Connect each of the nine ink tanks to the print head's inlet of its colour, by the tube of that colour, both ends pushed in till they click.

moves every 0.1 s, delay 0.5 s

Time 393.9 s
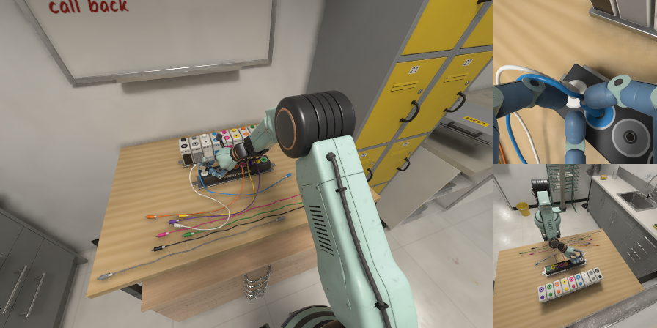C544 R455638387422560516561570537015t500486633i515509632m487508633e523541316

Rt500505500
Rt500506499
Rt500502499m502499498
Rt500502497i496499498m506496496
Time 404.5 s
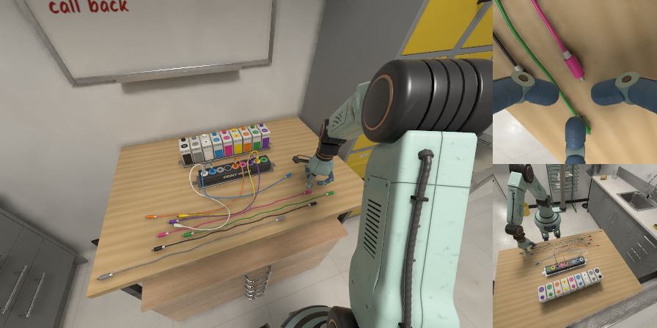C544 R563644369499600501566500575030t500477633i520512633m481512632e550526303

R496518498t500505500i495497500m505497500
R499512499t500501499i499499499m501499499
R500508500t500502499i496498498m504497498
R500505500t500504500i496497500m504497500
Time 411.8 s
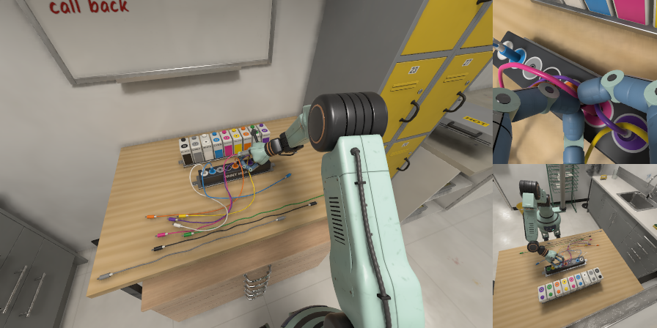C544 R489639399423560523564570532004t500496633i516502633m491504631e538543321

R501504502
R500496501
R500496501
R501497501
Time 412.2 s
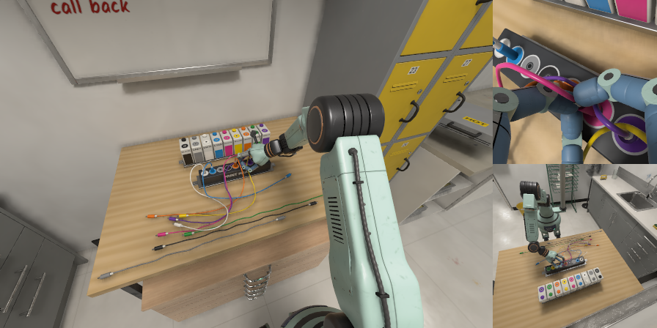C544 R489641399424560523564569532003t500495632i515499629m492502631e538544323

hold
hold
Rt500519483i475489481m521489478
R502497501t500510488i481493487m515493485
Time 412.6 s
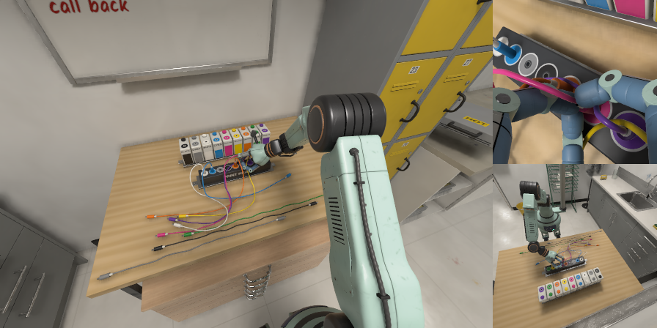C544 R489641398424561522565569531002t500497633i514502630m492503631e539543321

Rt500493498i495500498m501501496
R502496501t500481500i505506502m490507500
R502496500t500479502i507507503m488509502
R502496499t500482501i508508502m488509503
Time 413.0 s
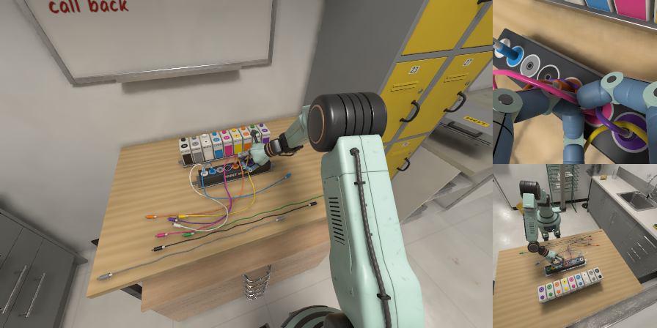C544 R489640398424561522565570531001t500498633i514503630m492504632e539543320

R504492498501499499500i506507501
R508485498502498498500t500499499m498502500
R513474496505497496500t500503500i501501500
R519463494508495493500i498498500m501499500
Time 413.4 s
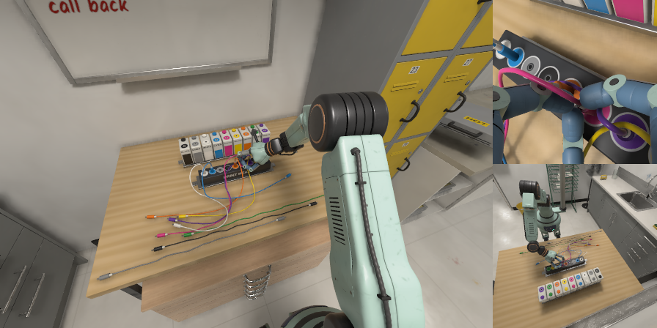C544 R489639399424561522565570531013t500486632i515506631m488506630e539543320

R526456491510493488500
R533457488511492485500
R541467486510493483500
R549480484507494482500
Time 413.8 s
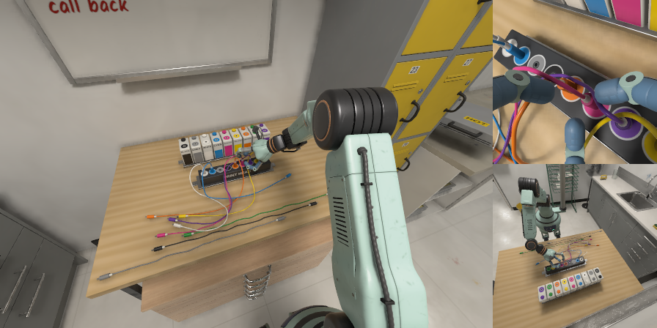C544 R492634398425562522566567534034t500474633i522514633m479512632e540540318

R554495482503494482500
R558508481500495482500
R560516481499495482500
R558520481497495482500
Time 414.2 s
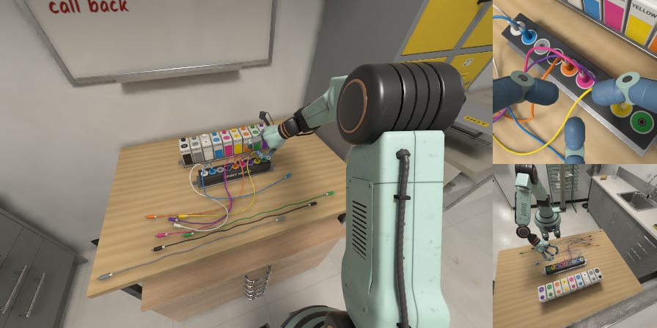C544 R505616394435571526572547551030t500477633i520512633m480511632e542527305

R558525481495494482500
R557527482494494483500
R557528482494493483500
R555528483493493484500
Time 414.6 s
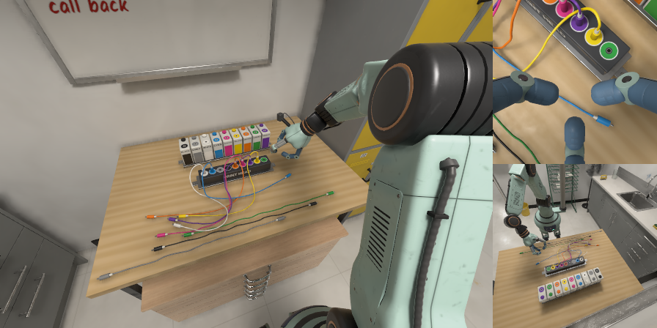C544 R530615386454585525577525558030t500477633i520512633m480511632e546520295

R553530483492493485500
R549529485492493486500
R540526487493493489500
R530521490495495492500
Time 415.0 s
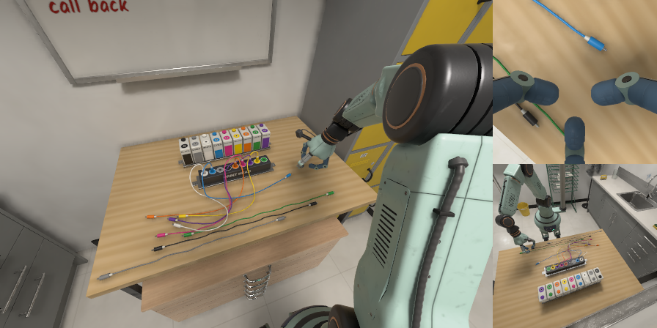C544 R556626377474595517576509564030t500477633i520512633m480511632e551520295

R520515494497497495500
R510509497
R503505498499500499500
R501502499
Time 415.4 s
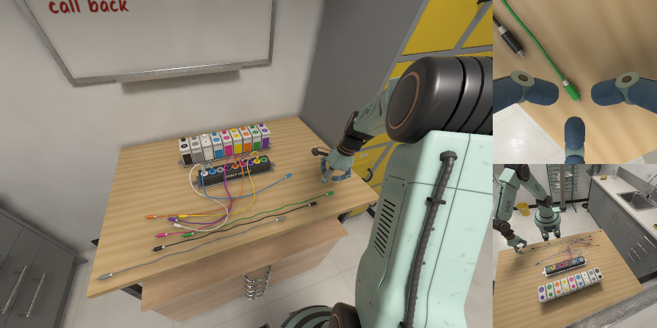C544 R578638370494600504570501572030t500477633i520512633m480511632e556524300

hold
R500500500
R499501500
R496507498
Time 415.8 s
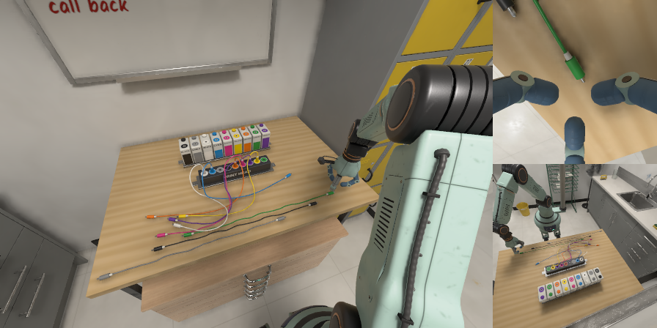C544 R586644368499600501567500575030t500477633i520512633m480511632e560527304

R492514496
R489522495
R488527495500500499500
R492524497
R496518499t500505500i495497500m505497500
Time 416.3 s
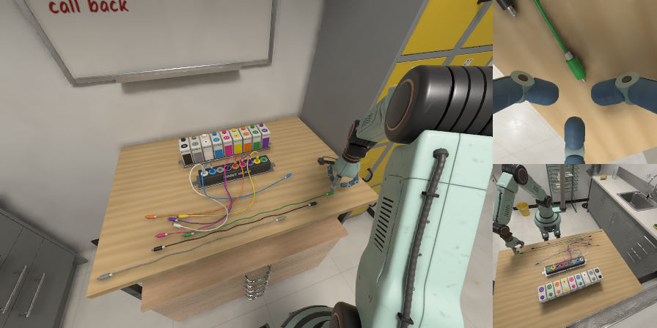C544 R586644367500600500567500574030t500477633i520512633m480511632e560528304

R499512500t500511500i490494500m510495500
R500509500t500501499i499499499m501500499
R500505500t500502498i496497497m504498498
R500503500t500503500i496498500m504498500
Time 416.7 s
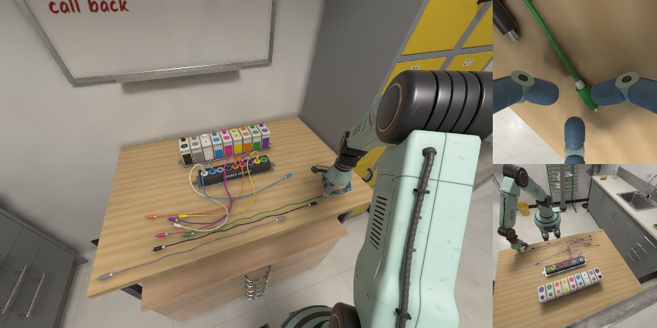C544 R581654365500600500567500574030t500477633i520512633m480511632e559530307

R500502500t500503501i496498501m503498501
R500502500t500503501i501501501m500500501
Rt500500499i499500499m501500499
Rt500503498i495498497m505498497
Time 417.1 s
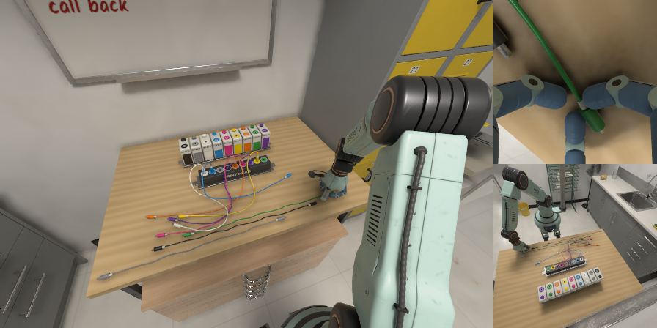C544 R581659365500600500567500574018t500483632i515508632m485509632e559533310

Rt500504497i492496496m508496496
Rt500504498i492496496m508496496
hold
Ri495497497m504500498
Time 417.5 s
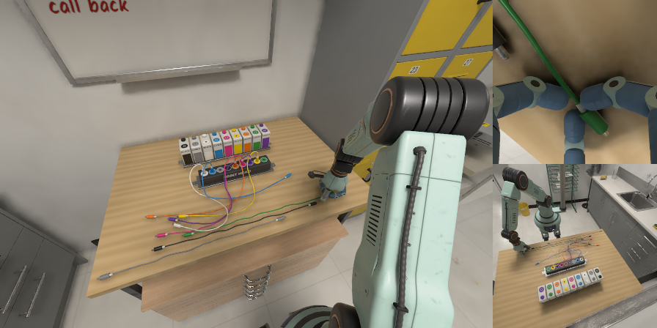C544 R581660365500600500567500574013t500486633i513507632m487507632e559533310

Rt500500501i497498499m501502501
Rm500502501
Rm501502501
Rt500501500m502502500
